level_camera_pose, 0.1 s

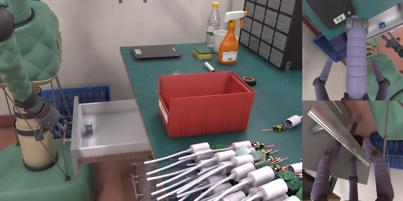R -352 711 1043, 42 84 35, -85 50 -16, 50. L -77 223 1281, 0 100 0, 19 0 -98, 102. Camera 1228, 0 47 88, 100 -1 0
R412678511542584535415550484050 L481556570500600500519500402102

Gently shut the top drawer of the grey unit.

R412678511542584535415550484010
